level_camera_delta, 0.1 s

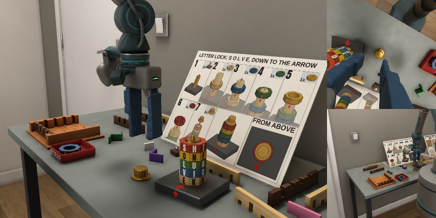R -60 230 733, 1 100 -1, -73 1 69, 44. Base. Camera 340, 0 24 97, 100 0 0

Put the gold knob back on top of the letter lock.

R493529504501500500500 B500500500
